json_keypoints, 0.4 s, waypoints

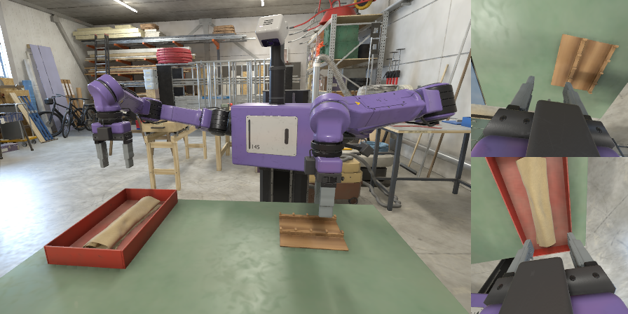R 533 -359 191, 0 0 -100, 28 -96 0, 70. L 483 231 132, 0 0 -100, -96 -26 0, 60. Base. Camera 1081 276 404, -88 -39 -26, -40 92 -2
{"right": {"points": [533.0, -358.4, 311.0, 520.3, -315.5, 190.9, 545.6, -401.6, 191.0]}, "left": {"points": [483.2, 231.5, 251.7, 444.7, 220.8, 131.7, 521.7, 241.8, 131.7]}, "base": [0.0, 0.0, 0.000]}

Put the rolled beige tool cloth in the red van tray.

{"done": true}
